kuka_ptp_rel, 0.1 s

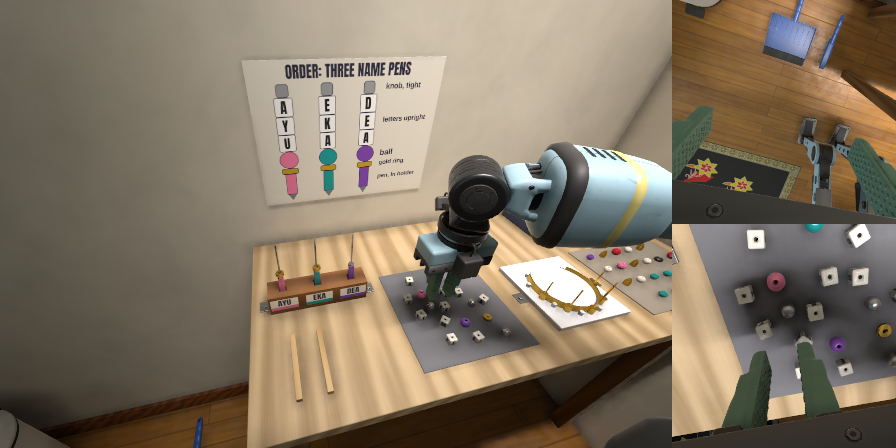R joints 133 62 -101 115 94 -86 58, 468 -304 84, 0 0 -100, -8 -100 0, 23. L joints -1 125 42 98 119 -89 30, 489 381 245, 0 0 -100, 0 -100 0, 110. Torso joints 329. Base. Head -18 36. Camera 222 -27 465, 77 -25 -59, -31 -95 0

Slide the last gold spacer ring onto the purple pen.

R: PTP_REL {A1 -0.42, A2 3.60, A3 0.20, A4 0.47, A5 -0.70, A6 -0.36, A7 -3.02}
